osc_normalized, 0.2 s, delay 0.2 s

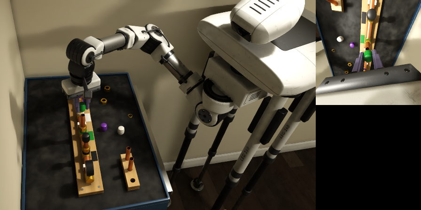R 687 -190 175, 0 -1 -100, 100 4 0, 23. Base. Camera 975 502 923, -49 -54 -69, -82 55 15

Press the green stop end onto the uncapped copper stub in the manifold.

[0.000, -0.001, 0.000, 0.011, -0.003, 0.003, 1.00, 0.000, 0.000, 0.000]
